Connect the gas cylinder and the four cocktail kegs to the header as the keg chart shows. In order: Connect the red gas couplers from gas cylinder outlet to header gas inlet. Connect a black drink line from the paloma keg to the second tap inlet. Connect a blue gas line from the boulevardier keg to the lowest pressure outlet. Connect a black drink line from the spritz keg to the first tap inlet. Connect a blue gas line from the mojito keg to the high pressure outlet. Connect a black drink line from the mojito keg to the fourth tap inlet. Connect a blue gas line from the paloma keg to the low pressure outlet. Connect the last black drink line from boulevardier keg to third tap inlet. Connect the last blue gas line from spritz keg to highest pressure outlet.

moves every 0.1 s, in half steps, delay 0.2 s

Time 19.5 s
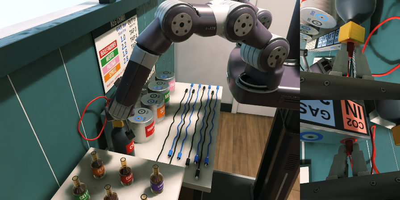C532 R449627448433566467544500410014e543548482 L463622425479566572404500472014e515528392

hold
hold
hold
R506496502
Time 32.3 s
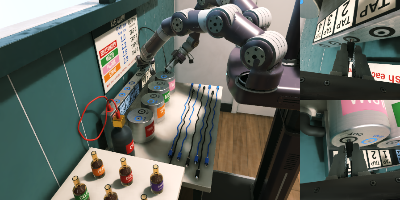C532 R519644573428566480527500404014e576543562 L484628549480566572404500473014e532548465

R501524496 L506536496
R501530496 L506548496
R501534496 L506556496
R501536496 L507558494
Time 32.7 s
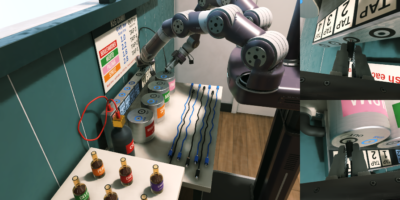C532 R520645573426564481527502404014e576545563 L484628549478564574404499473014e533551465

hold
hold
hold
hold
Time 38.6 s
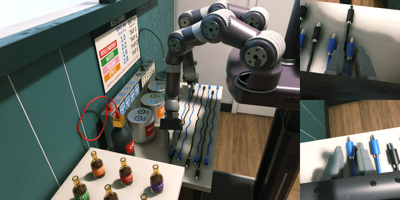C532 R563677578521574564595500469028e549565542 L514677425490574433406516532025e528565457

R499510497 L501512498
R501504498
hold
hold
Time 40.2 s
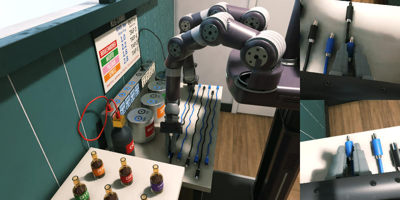C532 R563679578521574564595500469014e549568542 L514679425489573433407516532015e528568457

hold
R500478494 L503486499
R496454488499502502500 L507470503506498502500
R484426470493512506500 L511456504517490500500
R470408450487522512500 L514450508529480496500
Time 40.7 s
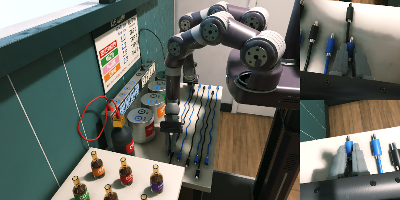C532 R562675577520574564595501469014e549564541 L514677426489574434407515533015e529565457

R452408430483524517500 L512448509538474496500
R438422416482522519500 L507450509541472499500
R428438410482518523500 L503452508540470501500
R420448407481518527500 L498452510540470503500
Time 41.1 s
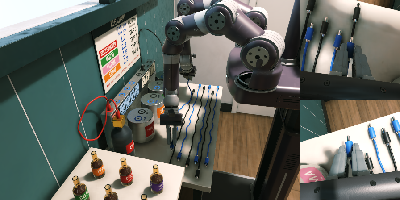C532 R553658564520583553589507455013e545542532 L516667428499588453403510520015e526547449

R417452405478518530500 L494452510539470504500
R417452404474518533500 L490454509538468508500
R417452404472520534500 L484456507537468510500
R415452403472520534500 L480458507537470510500
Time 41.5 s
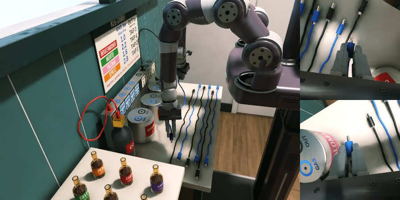C532 R537648545508592538580517443013e545527519 L515657431503598479400503500015e524532437

R414452402471520536500 L474460507536470512500
R413450404471518536500 L469462507535470514500
R411448403468518537500 L465462508537470514500
R414448402467518536500 L462464509537472516500
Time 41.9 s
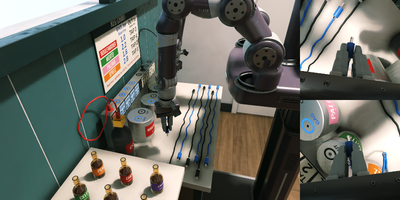C532 R519638525489597520566522428013e549516510 L509649432496600505403497478015e522522426

R414448402467516536500 L457466511538472517500
R413448404466516538500 L453466516538474519500
R410448405466516538500 L450468524540478520500
R408450411467516536500 L447472531540480520500
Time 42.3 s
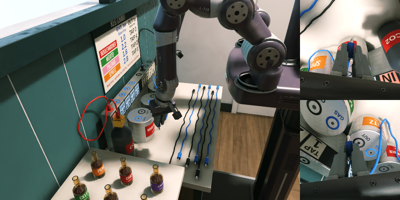C532 R501627505466594501551519416013e552511503 L500642435481594529410495457015e520518417

R400458416465516536500 L447480542541484520500
R390468425464518538500 L447486548543486521500
R378480438465520540500 L448494557540490520500
R380488451470520538500 L451500560533492515500
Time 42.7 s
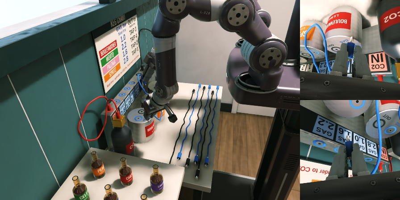C532 R481619487443581485537509407014e551514497 L489637443463578551417497445015e517523413

R405494468482512525500 L462506554520496510500
R438498482491504512500 L475506542
R471498493 L491502524
R492498499499502502500
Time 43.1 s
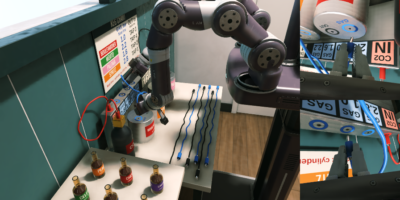C532 R461618479429568480527501404014e545524494 L480638453456567560419500441015e514531417

hold
hold
hold
hold
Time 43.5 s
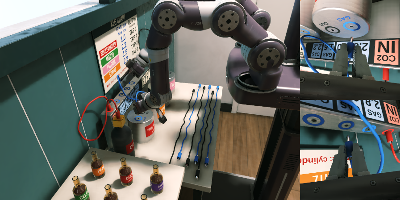C532 R459618479429567481527501404014e545525494 L480638454456567560419500441015e514531418

R503498503
L503500503
hold
R504498501
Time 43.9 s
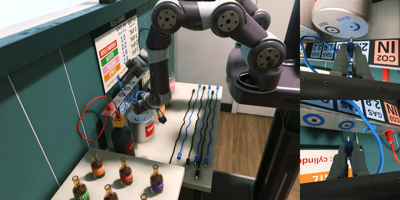C532 R459618479429567481527501404014e544525494 L479639454456567560419500441015e514531418

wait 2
R502508501 L504506501
R503518499 L507516503
R503522499 L507520503
R504522500 L504520501
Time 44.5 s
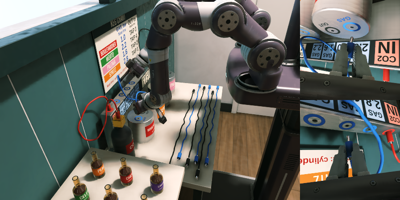C532 R459619480429567481527501404013e544527494 L480640455456567560419500441015e513533418

R504520500 L502518501
R504516501 L504516501
R504516501 L502516501
R504516501 L502516501
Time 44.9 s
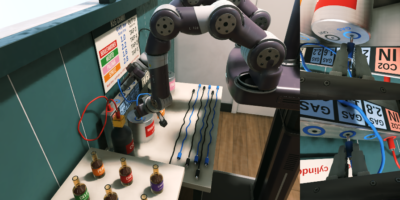C532 R459624479429567481527501404013e543530494 L480644455456567560419500441015e512537418

R504514501 L502512501
hold
hold
hold
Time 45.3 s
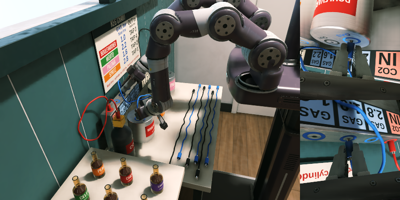C532 R459625479428566480527501404014e542532494 L480646455455566561419499441015e511539418

R504522500 L502516501
R504536500 L502526501
R504544500 L502530501
R506552500 L502534501
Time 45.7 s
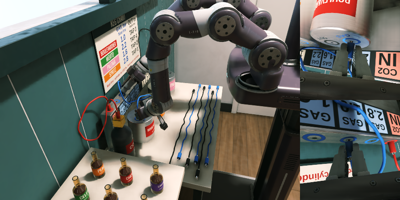C532 R459626479426565481526501404013e542533494 L480647455454564561419499441015e511541418

R506546500 L502530501
hold
hold
R504526500 L501516503
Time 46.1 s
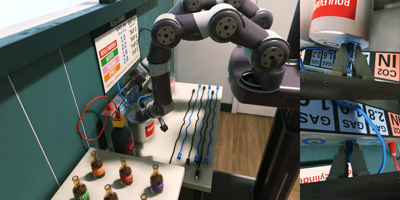C532 R459627479424562480526501403013e541536494 L480648455453563562419498441015e510543418

R504508501 L501506503
R504498501 L502498501
R504492500 L502494501
hold
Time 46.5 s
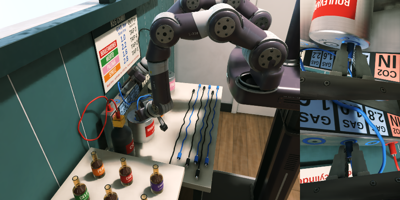C532 R459627479428567480527500404013e542533494 L480648455456566561419500441015e511540418

hold
R506496500
hold
hold
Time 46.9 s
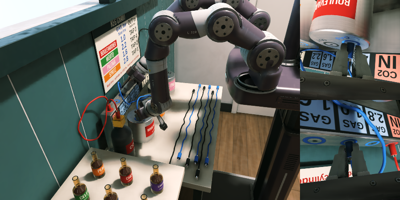C532 R459627479429568481527501404013e542532494 L480648455456567560419500441015e511539418

hold
R504496500500500500521 L502494501502500501520
hold
hold
hold
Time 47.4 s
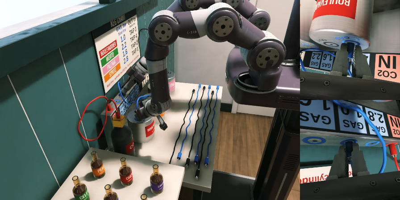C532 R459627479429567481527501404028e542532494 L480647455456566561419500441034e511539418

R504500501 L504500501
R513484505 L509492493
R529462507 L518482481
R557434503 L532472463498500499500
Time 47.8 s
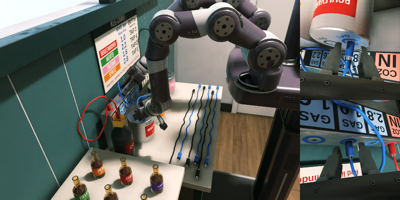C532 R460627479429567481527501404034e543531494 L480647455456566561419500441035e511539418

R582416493 L545466451496500499500
R596410484 L548476448488506491500
R601412477500498500500 L547492452478510479500
R602416475501496498500 L543506456470514473500
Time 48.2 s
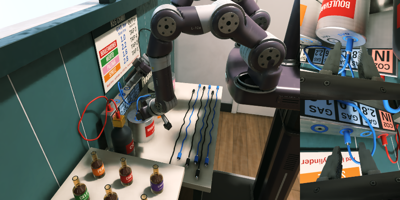C532 R475610479428567481526501404034e554514494 L488641445459569559418500442035e514531411

R604420476501494496500 L540514462467514474500
R613434484508486490500 L540518464464516475500
R624454496515478482500 L539520466464516477500
R624494524522478472500 L536520467462518481500
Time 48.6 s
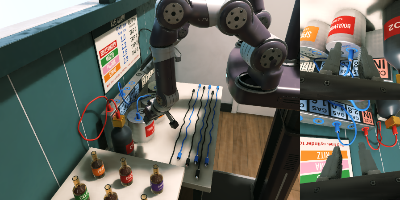C532 R493596475430568480529502404034e574496493 L495643438475584548414503449035e516524410

R618534550526482465500 L534522468462520483500
R609566568529486458500 L531524469461520485500
R597580576531488454500 L529524470460520487500
R596586580531488452500 L528524472461522489500
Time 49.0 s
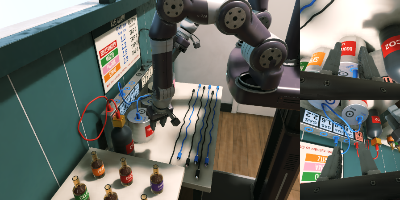C532 R518597481447583483544510410034e583490496 L502647431492596526408504460035e516523415

R595586582531488452500 L525524473461522491500
R597584583532486450500 L523522473462522494500
R597582583532484450500 L525520473462522494500
R597580581532482450500 L522520476464524494500
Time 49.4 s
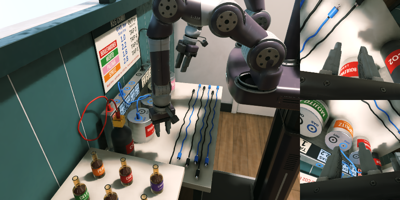C532 R536614498478598500555512417034e571494499 L508652425502600500403502474035e514526424

R597578583531480448500 L519522478463526496500
R595576582528478449500 L517522479462526498500
R595576582528478451500 L515520478463526501500
R590576582526476454500 L514520480465528501500
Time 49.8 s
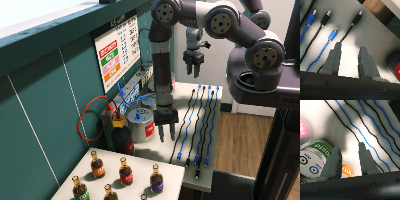C532 R555631514512597520569506428034e557509503 L511657420503596474400501492035e515533435

R582578581523476457500e439622534 L509520482467528502500
R554586581522474466500e447632537 L508522486466528504500e508556557
R520594581521472478500 L505522487468530505500
R474596572523464492500 L502526490472530506500
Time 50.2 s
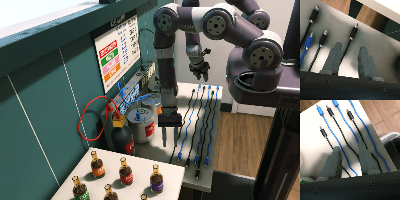C532 R572647531536585539580493440034e545533510 L513661415495587451401500511035e517543446

R436592559522456504500 L499530491476526508500
R429570539516464508500 L498534493484518507500
R446546524510478506500 L497532497
R467524513 L498522499
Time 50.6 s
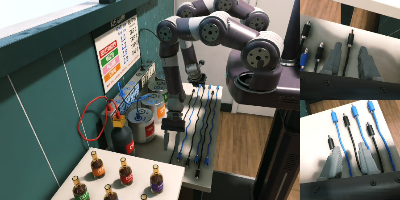C532 R565666545528576559592496461034e541556512 L513667414480576437405500531035e520556454

R485510505503496503500 L500508500500500500500
R498500499501498503500
hold
hold
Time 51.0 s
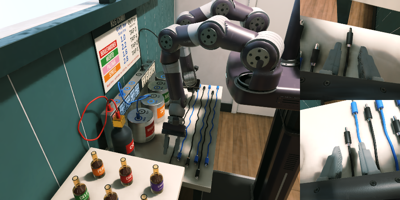C532 R559671548523574563594499467034e541560512 L513671414478574437405500532035e520559454

hold
hold
R499500497 L501498498
hold
R501498498
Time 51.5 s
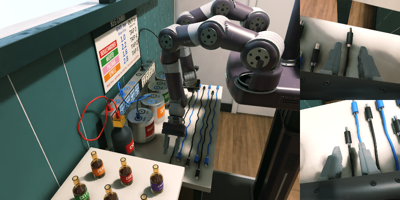C532 R559671547522574563594500467034e541560511 L513671413479575437405500532035e520559454

hold
hold
R508508518500498500491 L498510482500500500494
R513520539 L494520466500498500500
R516524547500498500500 L491526458
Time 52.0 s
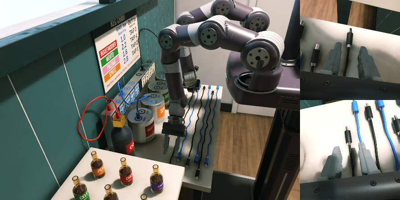C532 R559671547522574563595500467032e541560513 L513671413478575437405500532035e519560453

R513524544501498503500 L489526461499498502500
R511522528501498503500 L493524474
R507522509500498500500 L500522489
R503516499 L501516498
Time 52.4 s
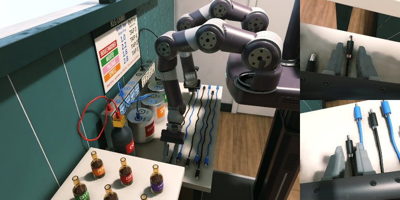C532 R561676557521574564595500469025e544566522 L510677405479574436405500531029e515566446

R501512498 L502512501
hold
hold
hold
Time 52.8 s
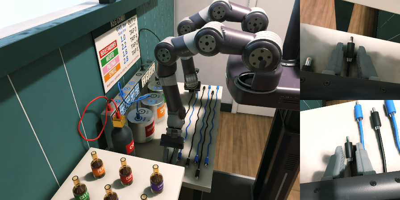C532 R562679557521574564595500469025e544568522 L510680405479574436405500531029e516568446

R501500498500500500475 L501500498500500500472
L501502498
hold
hold
